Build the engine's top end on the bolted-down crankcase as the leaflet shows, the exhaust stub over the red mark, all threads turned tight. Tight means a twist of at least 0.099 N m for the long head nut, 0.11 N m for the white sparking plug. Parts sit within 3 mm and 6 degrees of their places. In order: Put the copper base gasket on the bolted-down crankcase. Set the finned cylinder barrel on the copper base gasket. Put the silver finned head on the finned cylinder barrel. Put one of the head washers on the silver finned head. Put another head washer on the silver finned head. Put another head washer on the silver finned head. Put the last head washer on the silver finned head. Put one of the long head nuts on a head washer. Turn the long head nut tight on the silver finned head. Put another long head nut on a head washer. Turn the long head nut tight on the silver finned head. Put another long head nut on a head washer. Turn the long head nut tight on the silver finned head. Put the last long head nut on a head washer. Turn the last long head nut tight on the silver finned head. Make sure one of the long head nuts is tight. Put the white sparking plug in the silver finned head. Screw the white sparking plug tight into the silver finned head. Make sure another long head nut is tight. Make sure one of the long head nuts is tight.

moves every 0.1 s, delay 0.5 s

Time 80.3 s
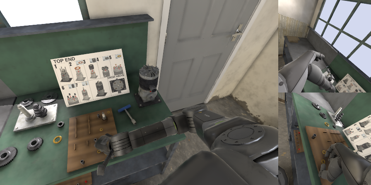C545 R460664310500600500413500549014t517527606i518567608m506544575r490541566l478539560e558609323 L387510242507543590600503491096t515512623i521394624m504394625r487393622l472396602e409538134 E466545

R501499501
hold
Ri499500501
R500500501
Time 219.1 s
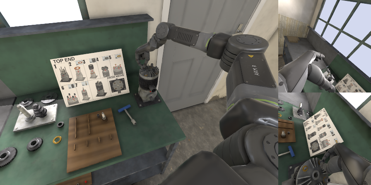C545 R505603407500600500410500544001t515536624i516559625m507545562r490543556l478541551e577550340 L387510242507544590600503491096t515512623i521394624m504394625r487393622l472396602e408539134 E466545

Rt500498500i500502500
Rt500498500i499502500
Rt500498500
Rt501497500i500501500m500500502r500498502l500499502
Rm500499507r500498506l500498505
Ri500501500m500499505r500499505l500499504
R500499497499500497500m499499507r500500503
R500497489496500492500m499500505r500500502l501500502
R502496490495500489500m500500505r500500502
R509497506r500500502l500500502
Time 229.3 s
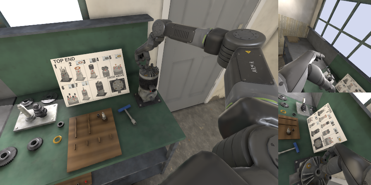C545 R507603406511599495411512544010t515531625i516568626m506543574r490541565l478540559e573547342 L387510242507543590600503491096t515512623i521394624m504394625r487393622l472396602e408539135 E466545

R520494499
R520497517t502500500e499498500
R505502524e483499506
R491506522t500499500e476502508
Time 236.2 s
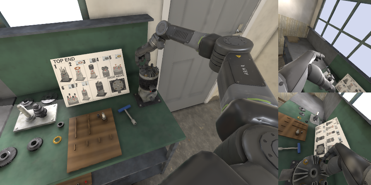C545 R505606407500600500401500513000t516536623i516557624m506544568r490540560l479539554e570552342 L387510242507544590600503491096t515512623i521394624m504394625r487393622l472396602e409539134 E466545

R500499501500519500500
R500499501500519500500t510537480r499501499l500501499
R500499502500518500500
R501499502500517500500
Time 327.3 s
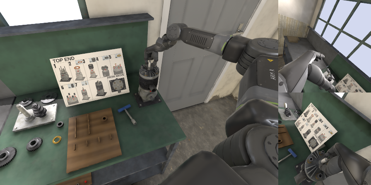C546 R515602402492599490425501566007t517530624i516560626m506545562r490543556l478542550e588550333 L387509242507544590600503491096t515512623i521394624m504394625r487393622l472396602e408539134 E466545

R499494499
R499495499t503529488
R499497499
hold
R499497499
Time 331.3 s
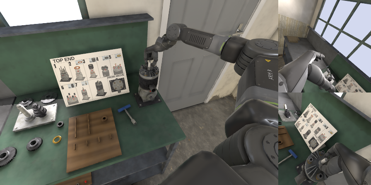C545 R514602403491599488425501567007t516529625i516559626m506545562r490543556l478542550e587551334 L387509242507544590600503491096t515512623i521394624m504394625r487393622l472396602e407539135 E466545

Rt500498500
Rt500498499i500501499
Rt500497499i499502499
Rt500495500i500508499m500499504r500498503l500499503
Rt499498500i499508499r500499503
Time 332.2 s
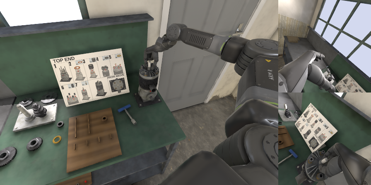C545 R515602403491599487425501567014t516526624i515563625m506545562r490543556l478542551e587551334 L387509242507544590600503491096t515512623i521394624m504394625r487393622l472396602e408539135 E466545

R499492497508500494500i500499500m500500502r500500502
R498491496509500493500m500501502
R498493497506500495500l501500502
R499496499503500497500
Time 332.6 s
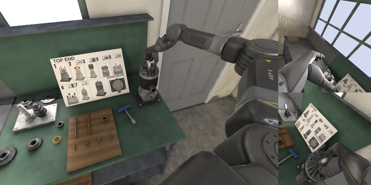C545 R515602403491599488425502567017t515524624i515569625m506543571r490541563l478540556e587551334 L387509242507544590600503491096t515512623i521394624m504394625r487393622l472396602e408539135 E466545

hold
R499500500
hold
Rt500502500i500498500
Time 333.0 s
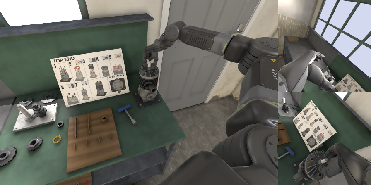C545 R514599402499600498426500567017t515525624i515569625m507544574r490541565l478540558e589549333 L387509242507544590600503491096t515512623i521394624m504394625r487393622l472396602e408539135 E466545

Rt500504500i500496500
Ri500496500
Rt499500500i500499500
Rt500510497i501489497m500500498r500500499l500500499
Rt502523492i504477491m500500497r500500497l500500497
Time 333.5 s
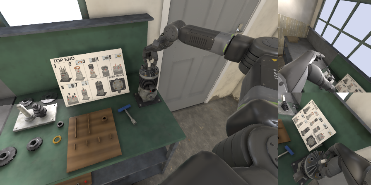C545 R515599401500600499426501567017t515525624i515569625m507544574r490541566l479539559e589549333 L387509242507544590600503491096t515512623i521394624m504394625r487393622l472396602e408539135 E466545

Rt504533486i506469485m500500497
Rt503522490i505475488m500500497r500500497l501501498
R500499498t502517494i503481492m500500497r500500497l501501498
R500500489t501513495i503484494m500500497l501501498
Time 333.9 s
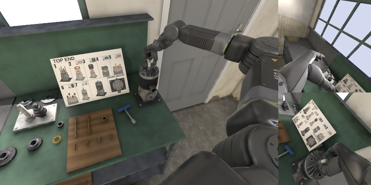C545 R515599401500600499426501567012t515528624i515565625m507544574r490541566l479539559e589549333 L387509242507544590600503491096t515512623i521394624m504394625r487393622l472396602e408539135 E466545

R501500481t501508498i502488496m500500497r500500497l500500498
R513500494t501500500i500493498m500500497l500500498
R522500515t500487504i498511503m500500504r500500502l500499502
R509501528t499488504m499500506
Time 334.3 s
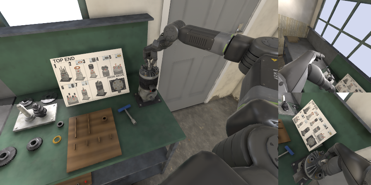C545 R514599401500600499426501567000t516538622i516558623m507544571r490541562l479540556e589549333 L387509242507544590600503491096t515512623i521394624m504394625r487393622l472396602e408539135 E466545

R500501502500500500500i497513504m499500507r500500503
Ri496519505m500499504r500500502l500500502
Ri495519504r500500502
Ri496514502r500500502l500500502
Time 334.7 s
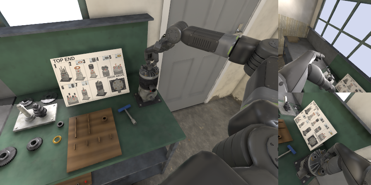C545 R517599398500600499425500566000t516541621i517553623m507544567r490541559l479541553e593549331 L387509242507543590600503491096t515512623i521394624m504394625r487393622l472396602e408539135 E466545

Ri495516503r500500502
Ri495517503r500500502l500500501
R497503509500502500500i495517502l501500501
R489504514i495517502
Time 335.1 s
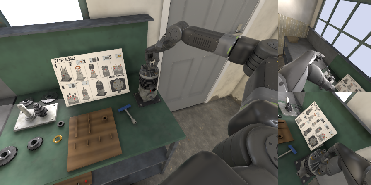C545 R516598399500600499424500565006t515530625i517558624m506544574r490540563l478540557e592550332 L387509243507544590600504491096t515512623i521394624m504394625r487393622l472396602e407538136 E466545

R482504516500503500500i495517501
R479504513500502499500i499500499m499501501
R493503500i501490499
R513499485t500502499i502488499
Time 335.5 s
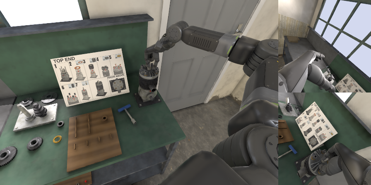C545 R516598398500600499424501565007t515529625i516560625m507543574r490540566l478540559e592550332 L387509242507543590600503491096t515512623i521394624m504394625r487393622l472396602e408539136 E466545

R529499491
R535500511
R524505526m501497498e495499502
R499504531e479496514
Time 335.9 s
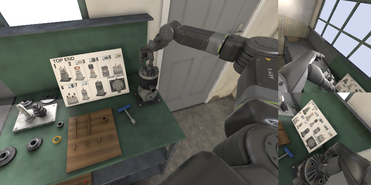C545 R510600402500600499426501567018t515526625i514574626m506543575r490540566l479540559e586549335 L387509242507544590600503491096t515512623i521394624m504394625r487393622l472396602e407539135 E466545

R473501514
R465500490
R481500474m500500501
R506498469
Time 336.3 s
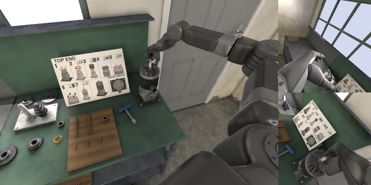C545 R520599403501600500426500567011t515530624i515568627m506544575r490540566l479540559e593550332 L387509242507543590600503491096t515512623i521394624m504394625r487393622l472396602e408539136 E466545

R522498483t514502501
R532500506499501500500t506502500m500499498
R522503521t501501500m500495494
R497501526t499500500i500497499m500499498
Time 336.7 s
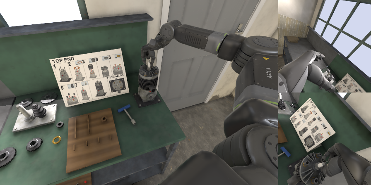C546 R511600404501600500426501567011t505528623i515564626m507543574r490540566l479540559e585549335 L387509242507544590600503491096t515512623i521394624m504394625r487393622l472396602e408539134 E466545

R474500511m500499499e478496513
R466500490e489494506
R482499476e508497495
R505499470e523500485
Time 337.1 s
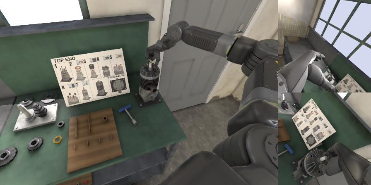C545 R520600403501600499426501568010t517530624i515565626m506545575r490540566l479540559e592550331 L387510242507544590600503491096t515512623i521394624m504394625r487393622l472396602e409539135 E466545

R522499483t514504501
R533501506t505502500m500499499
R520504523t501501500m500499500
R499504531t499500500
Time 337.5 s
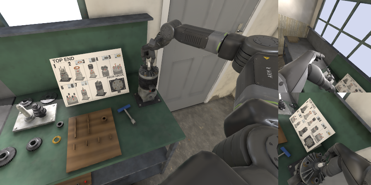C546 R511600404501600500427501568011t505527624i515563625m506543574r490540566l479540559e585549335 L387509242507544590600503491096t515512623i521394624m504394625r487393622l472396602e407539134 E466545

R475501515
R467500491t499500500
R483499474
R506498469
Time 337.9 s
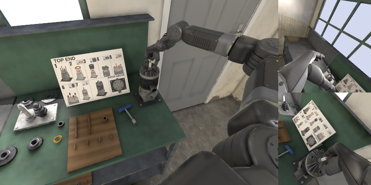C545 R519599403500600500426500568011t517530624i515568626m506544574r490540566l479540559e592549332 L387509242507543590600503491096t515512623i521394624m504394625r487393622l472396602e408539136 E466545

R522498483t514503501
R532500506t506502500m500499499e513500490
R521504522t501500500m500498500e497499502
R499504530t499500500m500499500e479498514
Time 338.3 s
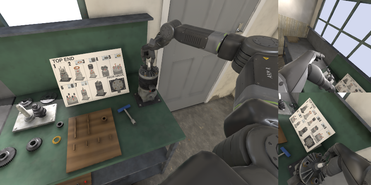C546 R511600404501600500427501568011t505527624i515564625m506544574r490540566l479540559e585549335 L387509242507544590600503491096t515512623i521394624m504394625r487393622l472396602e407539134 E466545

R475501514t498500500e478498514
R467501491e488497507
R483500474e507498496
R506499469t507502500
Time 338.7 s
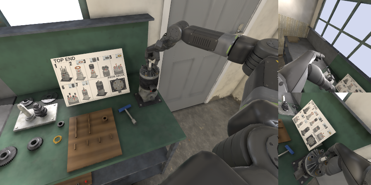C545 R520599403500600500426500568011t517530624i515567626m506544574r490540566l479540559e592549332 L387509242507543590600503491096t515512623i521394624m504394625r487393622l472396602e408539135 E466545

R522498484t514503501
R532500506t506502500m500499499
R523503521t501500500m500495495
R497502527t499500500m500498499
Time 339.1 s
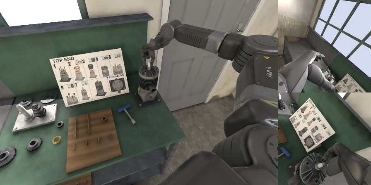C546 R512600405500600499427501568011t509528624i515564625m506543574r490540566l479540559e585548335 L387509242507544590600504491096t515512623i521394624m504394625r487393622l472396602e407539134 E466545

R474500512m500499499
R467500490t499500500e489494506
R483499475
R505499469
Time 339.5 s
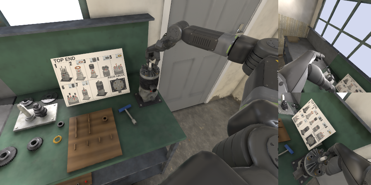C545 R520600403501600499426501568010t517530625i515566626m506545575r490540566l479540559e592549332 L387509242507544590600503491096t515512623i521394624m504394625r487393622l472396602e408539135 E466545

R522499484t514503500
R533501507t505502500m500499499
R520503523t501500500m500499500
R499504531t498500500
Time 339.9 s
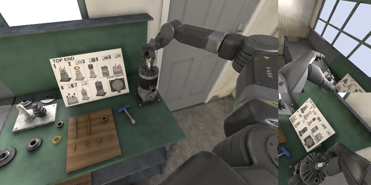C546 R511600404501600500427501568011t505527624i515563625m506543574r490540566l479540559e585548335 L387509242507544590600503491096t515512623i521394624m504394625r487393622l472396602e407539134 E466545

R485502523
R490501511t499500500
R497499502
hold
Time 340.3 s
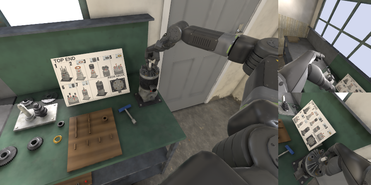C545 R519599403500600500426500568011t517530624i515568626m506544574r490540566l479540559e592549332 L387509242507543590600503491096t515512623i521394624m504394625r487393622l472396602e408539136 E466545

hold
hold
hold
R500500502
